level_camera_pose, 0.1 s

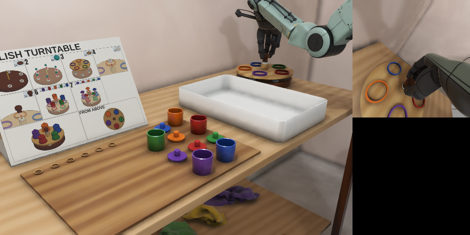R 388 314 1481, 0 100 -2, 69 1 72, 25, tips 20 33 149, 31 76 150, 8 78 150, -14 52 67. Base. Camera 1245, 0 38 92, 100 1 0
R597579620500600498569501572025t500500500i500500500m500500500r500500500 B500500500

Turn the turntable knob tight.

R597579620500600498585501552010t500513497i499495499m500493498
